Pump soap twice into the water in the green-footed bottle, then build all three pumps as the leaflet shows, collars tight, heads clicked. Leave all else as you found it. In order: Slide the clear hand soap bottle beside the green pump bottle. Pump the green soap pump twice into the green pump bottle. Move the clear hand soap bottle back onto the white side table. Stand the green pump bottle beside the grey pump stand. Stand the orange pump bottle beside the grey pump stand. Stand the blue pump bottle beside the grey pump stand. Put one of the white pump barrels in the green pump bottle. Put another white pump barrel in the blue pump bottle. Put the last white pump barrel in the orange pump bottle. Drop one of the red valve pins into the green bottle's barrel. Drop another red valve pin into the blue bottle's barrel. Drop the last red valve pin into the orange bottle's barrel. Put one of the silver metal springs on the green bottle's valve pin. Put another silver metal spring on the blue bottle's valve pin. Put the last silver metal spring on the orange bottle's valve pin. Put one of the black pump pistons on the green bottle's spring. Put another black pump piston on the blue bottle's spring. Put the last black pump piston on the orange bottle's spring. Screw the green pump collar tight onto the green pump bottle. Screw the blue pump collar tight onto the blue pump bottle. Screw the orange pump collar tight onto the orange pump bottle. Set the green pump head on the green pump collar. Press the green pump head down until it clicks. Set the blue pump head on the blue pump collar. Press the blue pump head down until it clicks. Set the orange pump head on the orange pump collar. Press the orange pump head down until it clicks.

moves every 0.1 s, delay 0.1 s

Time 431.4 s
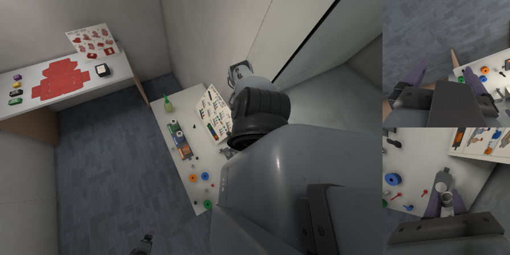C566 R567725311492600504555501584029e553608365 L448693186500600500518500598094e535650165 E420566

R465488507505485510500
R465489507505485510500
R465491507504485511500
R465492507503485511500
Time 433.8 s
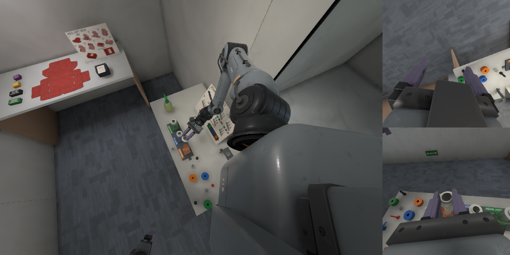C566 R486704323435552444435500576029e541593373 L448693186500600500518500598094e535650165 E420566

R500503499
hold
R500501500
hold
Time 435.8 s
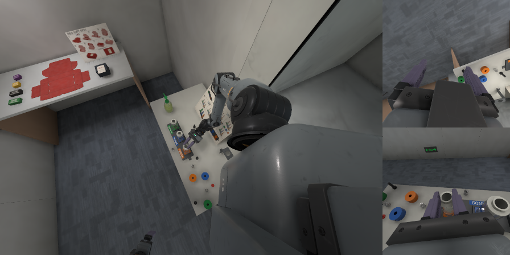C566 R487730315434552445435497576029e536619360 L448693186500600500518500598094e535650165 E420566

R496502498500500501500
R497502499498500503500
R500502500495500505500
R502503501494500506500
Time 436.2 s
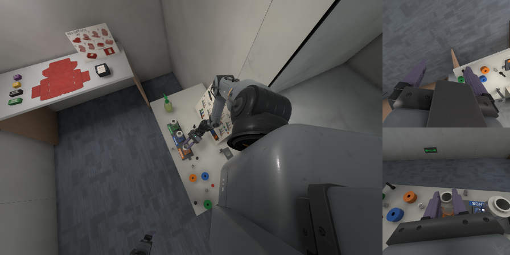C566 R486731315433550445435497576029e537621358 L448693186500600500518500598094e535650165 E420566

R502503501495500506500
R502502501497500504500
R502502501
hold
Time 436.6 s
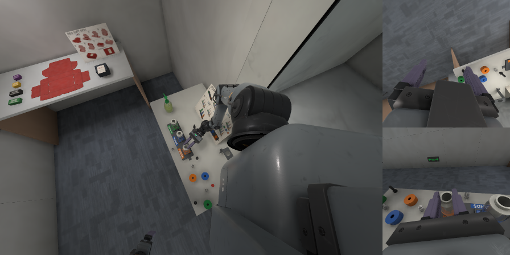C566 R487732315430540441435497576029e540628352 L448693186500600500518500598094e535650165 E420566

hold
R501502500501500499515
hold
hold
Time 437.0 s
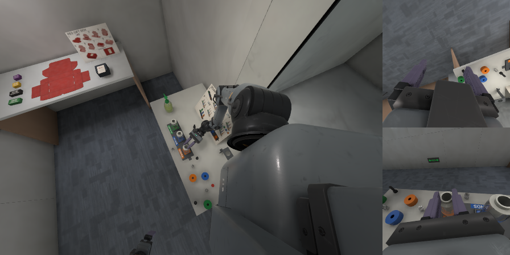C566 R487732315430539441435497576029e540628351 L448693186500600500518500598094e535650165 E420566

hold
hold
hold
hold
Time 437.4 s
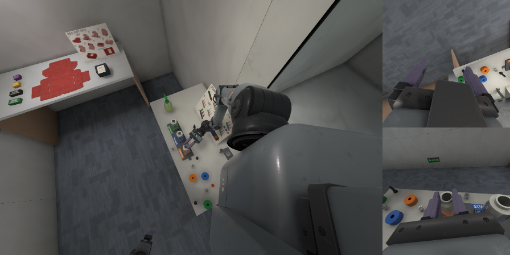C566 R487732315430539441435497576039e540628351 L448693186500600500518500598094e535650165 E420566

hold
hold
R500501500500500500500
hold
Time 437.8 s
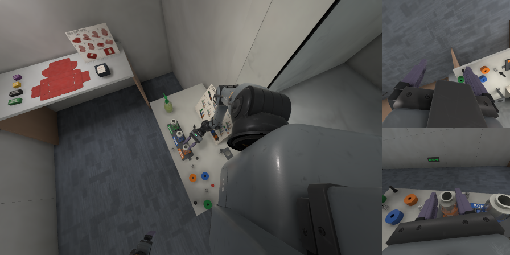C566 R487732315430540441435497576044e540629351 L448693186500600500518500598094e535650165 E420566

hold
hold
R500491500e495491509
R501482499501501499496
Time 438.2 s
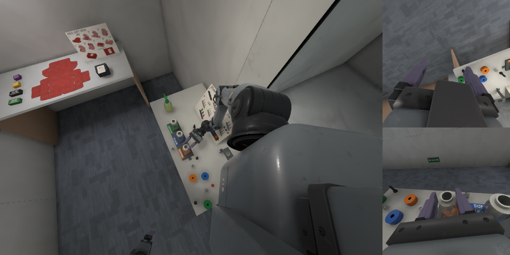C566 R487732315430539441435497576044e539627353 L448693186500600500518500598094e535650165 E420566

R505481498502501498500
R513486493504501495500
R521493489506502492500
R526500487507503491496
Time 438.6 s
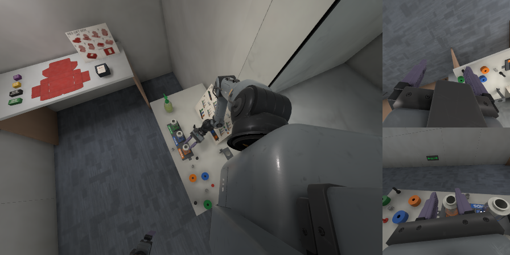C566 R490725314430544444436497577040e539619360 L448693186500600500518500598094e535650165 E420566

R531507483508503488500
R536511480508503486496
R538512480509503485500
R539513480509504485496
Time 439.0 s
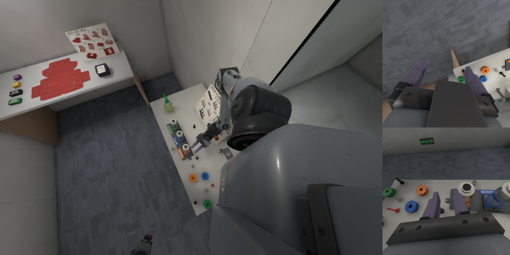C566 R503728307437562453440499580032e541613364 L448693186500600500518500598094e535650165 E420566

R538513480509504485500e501505497
R539512479509504484496e500508495
R538512480509504485500
R540512481509503485500
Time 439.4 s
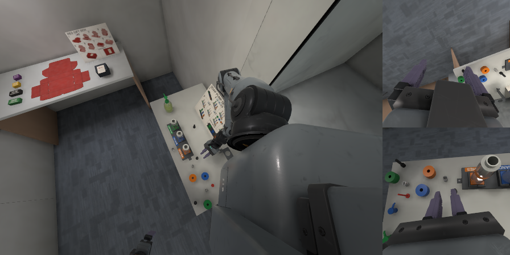C566 R520733298452581467445501583024e542615362 L448693186500600500518500598094e535650165 E420566

R540512480509504484500
R540512481510504484500
R540511480509504485500
R539510481509504485500
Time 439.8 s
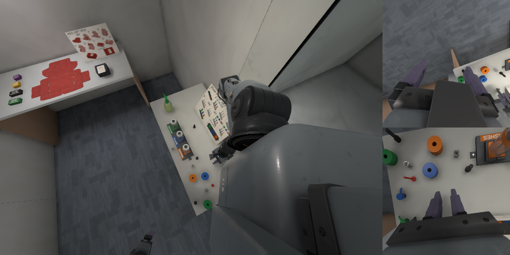C566 R538738289472594482450502587024e544622357 L448693186500600500518500598094e535650165 E420566

R538510482509504485500
R536509482509503486500
R528506485507502489500
R519503490505502492500
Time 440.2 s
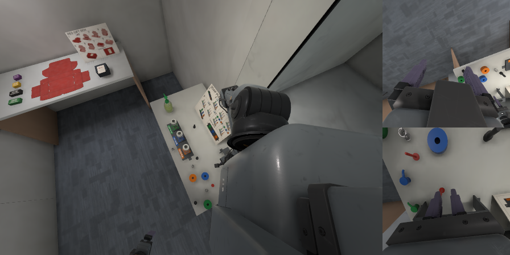C566 R555743280493600496455500589024e546630349 L448693186500600500518500598094e535650165 E420566

R510502496
R504502499
R501501500500500499500
hold
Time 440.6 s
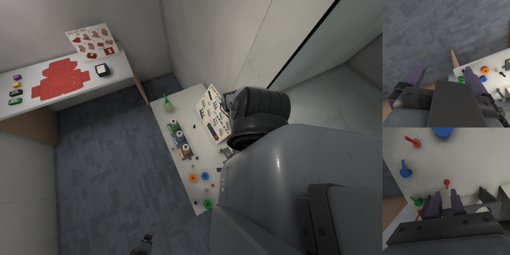C566 R561744278500600500457499590024e548633346 L448693186500600500518500598094e535650165 E420566

hold
hold
R500510501
R500519502
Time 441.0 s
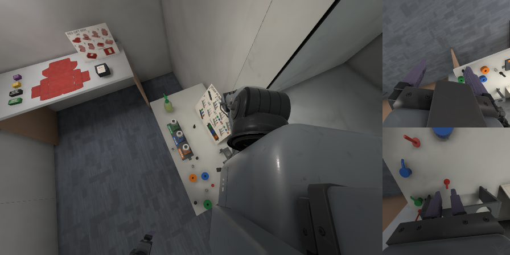C566 R561744278500600501457500590024e548633346 L448693186500600500518500598094e535650165 E420566

R500520501
R500517501499500500497
R500514501
R500511501
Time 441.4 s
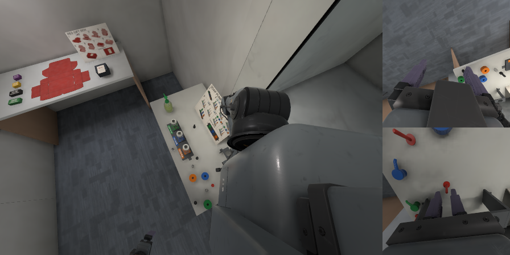C566 R561752278500600500457500590024e548635342 L448693186500600500518500598094e535650165 E420566

R500507500
R500502500500500500497
hold
R500500500501500500497
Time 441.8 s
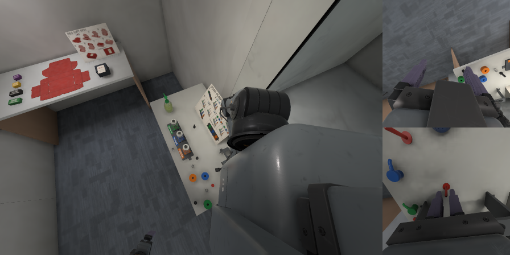C566 R561755278500600500457500590019e548637341 L448693186500600500518500598094e535650165 E420566

R500500500
R500500500500500500497
hold
R500500500500500500497
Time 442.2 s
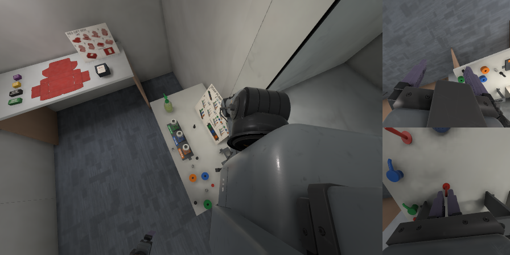C566 R561755278500600500457500590013e548637340 L448693186500600500518500598094e535650165 E420566

hold
R500500500500500500497
hold
hold
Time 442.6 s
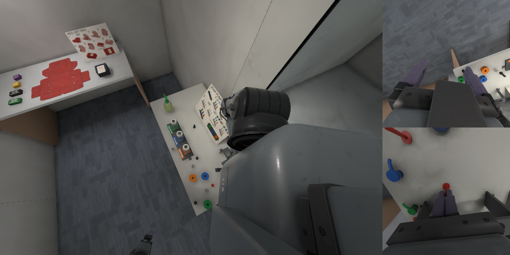C566 R561755278500600500457500590006e548637340 L448693186500600500518500598094e535650165 E420566

hold
hold
hold
R500489500
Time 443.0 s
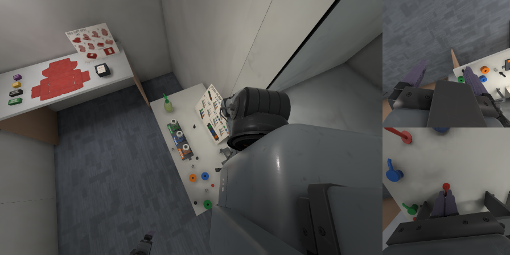C566 R561755278500600500457500590006e548637340 L448693186500600500518500598094e535650165 E420566

R498479501
R494478506
R488481511500501501500
R481485517499502501500
